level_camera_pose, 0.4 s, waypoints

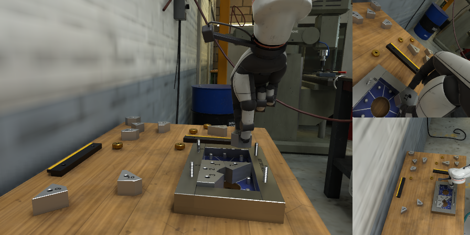R 153 153 604, 0 100 2, 6 -2 100, 24, tips 21 37 176, 22 99 178, 9 64 89, -14 61 80, -31 59 72. Base. Camera 243, 0 20 98, 100 -1 0
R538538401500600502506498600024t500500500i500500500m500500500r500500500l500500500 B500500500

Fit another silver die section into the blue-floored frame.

R538539401500600502506498600008t502524493i503477494m500499501l501500500
